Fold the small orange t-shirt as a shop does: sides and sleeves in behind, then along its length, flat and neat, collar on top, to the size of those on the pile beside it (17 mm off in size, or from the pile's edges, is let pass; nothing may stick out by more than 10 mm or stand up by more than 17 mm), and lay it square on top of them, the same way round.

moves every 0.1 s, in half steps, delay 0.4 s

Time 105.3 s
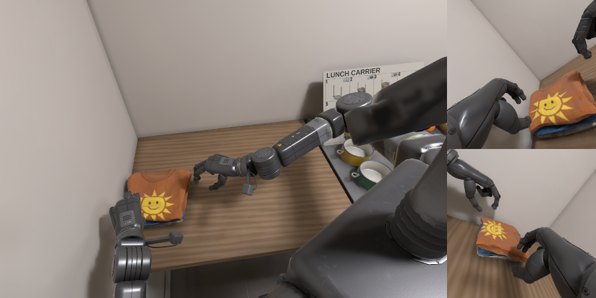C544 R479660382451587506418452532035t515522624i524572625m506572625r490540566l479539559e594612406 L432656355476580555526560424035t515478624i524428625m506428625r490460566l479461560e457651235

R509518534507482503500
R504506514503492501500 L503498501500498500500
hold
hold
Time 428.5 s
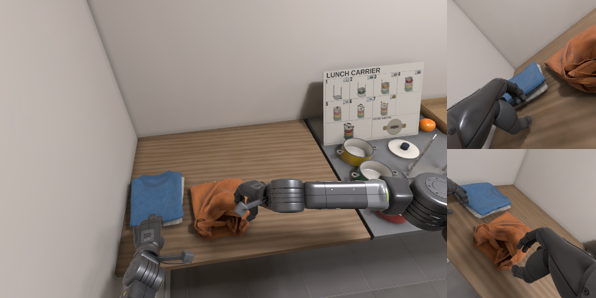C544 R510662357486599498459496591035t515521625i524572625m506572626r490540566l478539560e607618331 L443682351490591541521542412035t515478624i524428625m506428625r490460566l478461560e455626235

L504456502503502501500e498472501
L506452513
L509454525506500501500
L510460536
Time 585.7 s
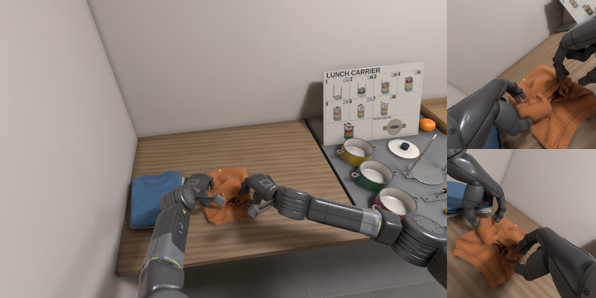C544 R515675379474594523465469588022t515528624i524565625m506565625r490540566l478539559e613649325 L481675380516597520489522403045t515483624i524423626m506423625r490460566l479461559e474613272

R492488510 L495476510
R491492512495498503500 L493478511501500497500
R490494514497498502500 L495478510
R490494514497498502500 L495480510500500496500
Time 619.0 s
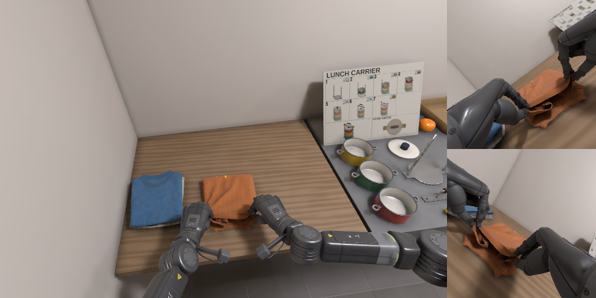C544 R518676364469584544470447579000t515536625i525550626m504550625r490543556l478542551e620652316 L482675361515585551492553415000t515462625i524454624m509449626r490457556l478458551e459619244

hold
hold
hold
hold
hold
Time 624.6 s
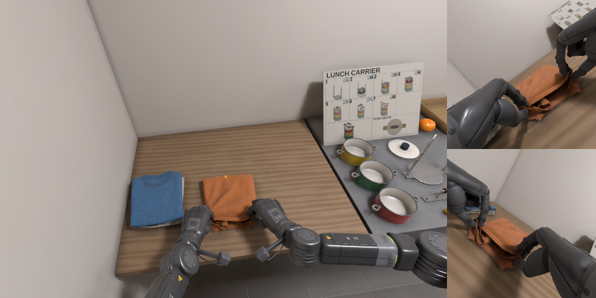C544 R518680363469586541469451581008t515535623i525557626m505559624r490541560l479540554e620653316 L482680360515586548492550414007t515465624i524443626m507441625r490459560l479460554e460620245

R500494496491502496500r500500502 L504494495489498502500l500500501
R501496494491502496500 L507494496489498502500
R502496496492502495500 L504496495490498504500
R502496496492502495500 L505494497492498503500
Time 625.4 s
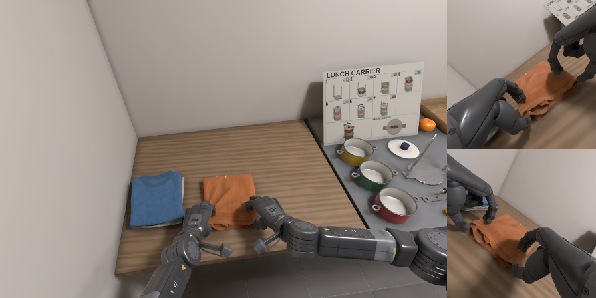C544 R518679362474591531468461587036t515521624i524572625m506573625r490540566l478539560e617650316 L483679359513592538493539408036t515479624i524428625m506427625r490460566l478460559e464610249

hold
L502496499500500500500
hold
L502498499
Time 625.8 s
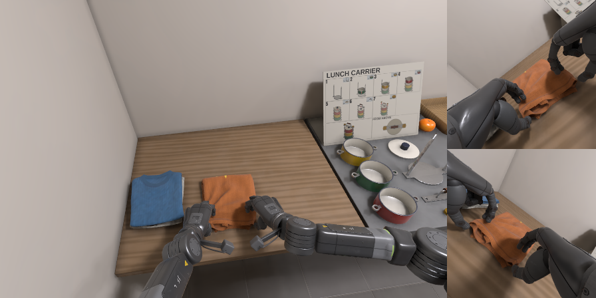C544 R517679362476593528468466588036t515521624i524572625m506573625r490540566l478539560e616649316 L483679358512593534493535406036t515479624i524428625m506427625r490460566l479461560e467605251

R502498499499500498500
L504500500497500499500
R502500499496500498500 L506500501496500500500
R502502499493500497500 L506502501491500501500
R502506499491500496500 L506504501491500501500
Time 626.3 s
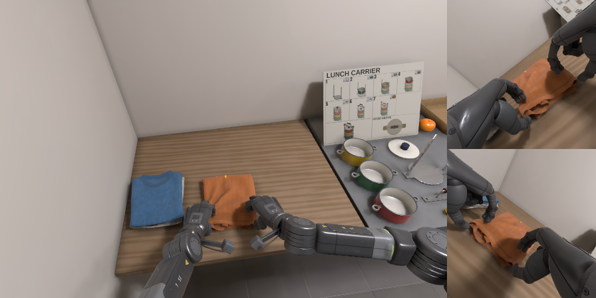C544 R517679362477593528468466588036t515521624i524572625m506573625r490540566l478539560e616649316 L483679358511594533493534406036t515479624i524428625m506427625r490460566l479461560e467605251

R502506499491500496500 L506506501491500501500
R502510499491502496500 L504510502491500501500
R501510502492500498500 L504510502489500502500
R501510502492500498500 L504510502492500503500
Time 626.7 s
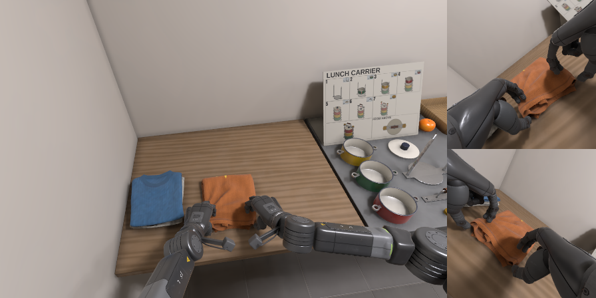C544 R517680362479595525468469589036t515521624i524572625m506573625r490540566l478539560e615649316 L483680358511595530493531405036t515479624i524428625m506427625r490460566l479461560e469604253

R501508502 L504508502494500501500
R502504499497500499500 L503506501
R502502499
hold
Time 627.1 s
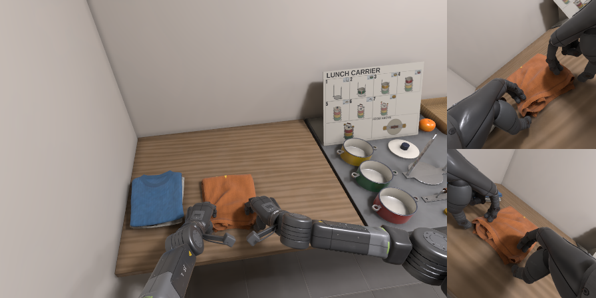C544 R517682362481596519467475591036t515521624i524572625m506573625r490540566l478539560e613648315 L483682359511597524493525403036t515479624i524428625m506427625r490460566l479461560e471604256

hold
hold
hold
R503500498 L503498498
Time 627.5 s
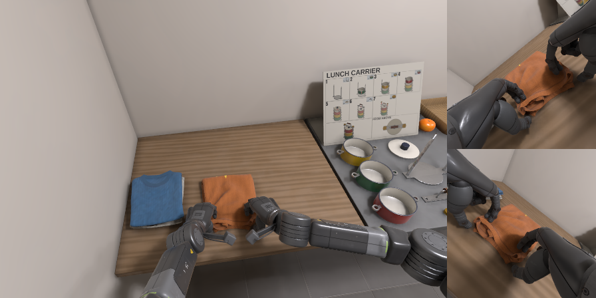C544 R517684362481597517467477592036t515521624i524572625m506573625r490540566l478539560e613649315 L483684359511597522493523403036t515479624i524428625m506427625r490460566l479461560e472604257

R503502498 L503500498
R504504500 L503502498
R503506501 L502504499
L502504499
L502506499m500501501
Rt499499501
R503504501 L502504499
hold
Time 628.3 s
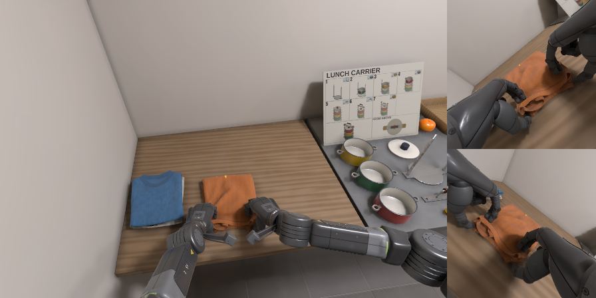C544 R517684362481597517467477592036t516522624i524572625m506573625r490540566l478539560e613649315 L483684359511597522493523403036t515479624i524428625m506427625r490460566l479461560e472605257

Rt499498500
Rt499498500 Lt499500501
R503504501 Lm501501499
hold
Rt499498500
hold
Rt499497500
Rt499499500m500499500 Lt499498500i500502500m499501500
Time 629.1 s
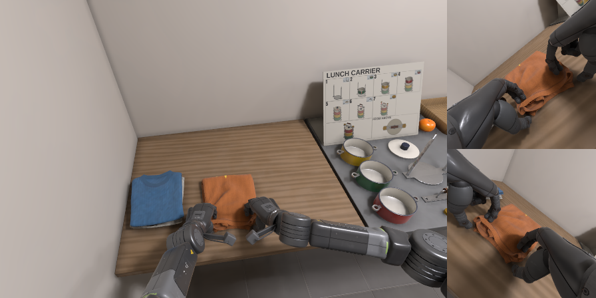C544 R517684362481597517467478592035t515522624i524572625m506573625r490540566l478539560e613649315 L483684359511597522493523403035t515479625i524428626m507428625r490460566l479461560e472605257

R503504501498500501500t500504500i500496500m500495500 L503504501t499494499i500505500m499505500
R502504503 L502504503497502499500i500505500
R503504505497500502500i500496500m500495500 L503502505498502497500t500494500i500506500
R501504506t500503500i500496500m500495500 L503500505t500496500i500506500m500505500
R501502506499500503500t500503500i500496500m500495500 L502502503500500496500t500497500i500506500
R501502506500500504500t500503500i500496500m500495500 L502502503t500496500i500506500m500504501
R501502506t500503500i500496500m500494499 L500502504501500497500t500496500i500506500m500505500
R501502506504500502500t500503500i500496500m500494499 L502502503504500500500t500496500i500506500m500505500
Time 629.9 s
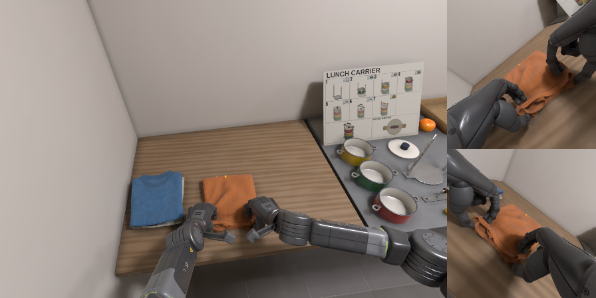C544 R517684362481597516467478592029t515524624i524569625m506569625r490540566l478539560e612649315 L483684360511597521493522403026t515474624i524432626m506432625r490460566l479461560e473606258

R500504504509500504500t500503500i500496500m500495500 L502504503509500499500t500495500i500507500m500505500
R500504504513498506500t499504500i500496500m500495500 L502502503513500499500t500494499i500507499m500505500
R500504504516500507500i500496500m500495500 L504504502516502499500t500493499i499508499m500505500
R500504504518500506500t500504500i500495500m500495500 L504504502518500498500t500493499i499507499m500505500
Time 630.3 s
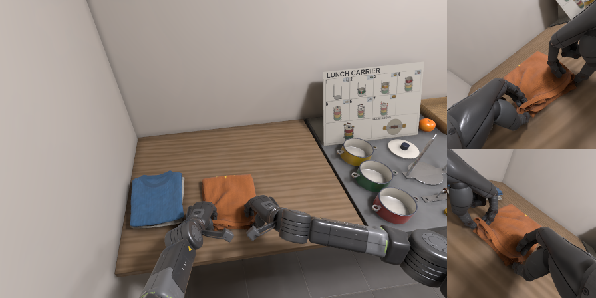C544 R517684364479597515467478592021t515527624i524564625m506564626r490540566l478539560e613649315 L483684361514597521493522403017t515470625i524439626m506437625r490460566l479461560e472608258

R501504502518500506500t500504500i500495500m500495500 L501504502518500498500i499506499m500505500
R503504501515500505500i500495500m500495500 L502502499513500499500t500495500i500505499m500505500
R503504501t500504500i499495500m500494500 L502502499509500499500t500499500m500506500
Rt500504500i499494499m500494499 Lm500506499
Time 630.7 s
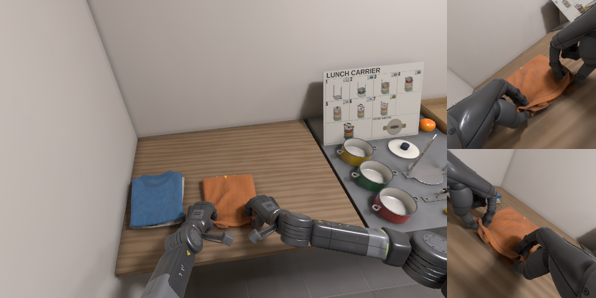C544 R516684365476595521468472590012t515531624i524559625m506558625r490540566l478539560e614651315 L484684362514595527493528404008t515467625i524446626m506442625r490460566l479461560e469611256

Rt500505500i499494499m500494499 Li499503499m500507499
Rt500502500m499497499 Lt500489497i498503499m500504497
Rt500511497i498494498m499492496r500500499l501500499 Lt501482494i497506497m499507495r500500497l500500498
Rt501519493i497490496m498488494r500500497l501500497 Lt502474491i496510496m498510494
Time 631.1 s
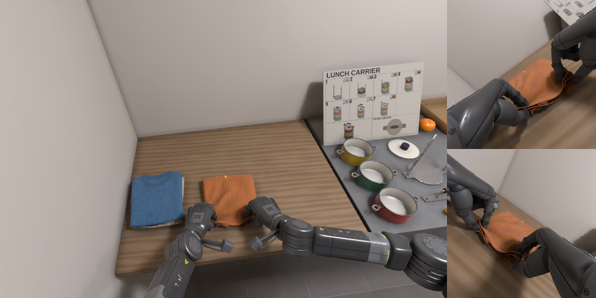C544 R516684366473591531469461587004t515534624i524554626m507553626r490540566l478539560e615653314 L484684363515592537493539408001t515465625i525450626m506446626r490460566l479461560e466616253

Rt502524491i497488495m498486493 Lt502475491r500500497l501500497
Rr500500497l501500497 Lr500500497l501499497
Rr500500497l501500497 Lr500500497
Lr500500497l500500498
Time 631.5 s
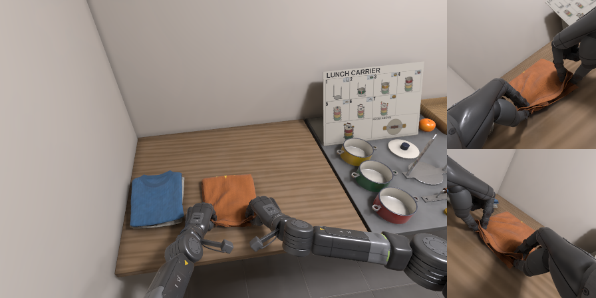C544 R516684366473591531469461587003t515534625i524551626m507552627r490540566l479539560e615653314 L484684363515591538493539408000t515464625i524451625m507448626r490460566l479461559e465616253

Rr500500497l500500498 Lr500500497l500500498
Rr500500497l500500498 Ll500500498
R502504499l500501498 L502500499r500499497l500499498
R502502499r500501498l500501498 L500498500l500499498
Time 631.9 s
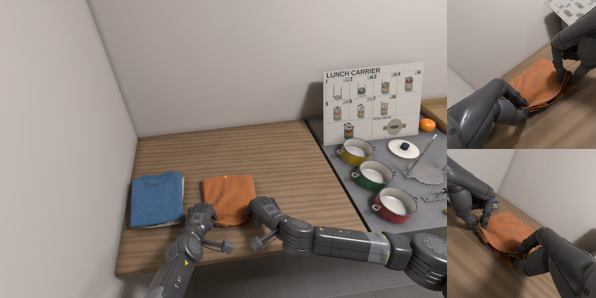C544 R516684366473591531469461587001t515534625i525550626m508551627r490540562l479539556e615653314 L484684363515591538493539408000t514462625i524451625m504449626r490460562l479460556e465616253

R502498499 L500496500
R503494501r499501499l500501499 L500492500r500499499l500499499
R503490501t502524491r499501499 L502486499l500499499
R504486500t502522492i496491496m497487493l500501499 L503482501r499499499
